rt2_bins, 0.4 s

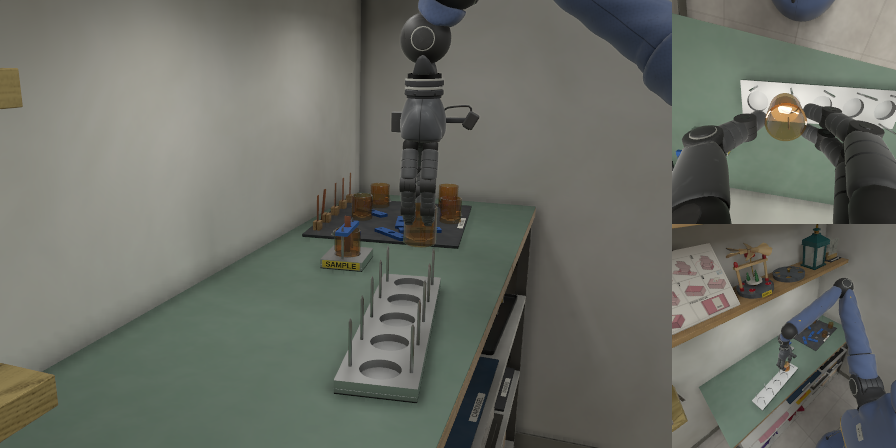R 473 -513 177, -2 -1 -100, 65 76 -2, 45, tips 0 -34 176, 15 34 178, -15 34 177. Base. Camera 1080 323 415, -46 -85 -25, -88 47 0

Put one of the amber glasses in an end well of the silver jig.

0 176 175 128 128 128 128 204 128 128 128 128 128 128 128 128 128 128 128 128
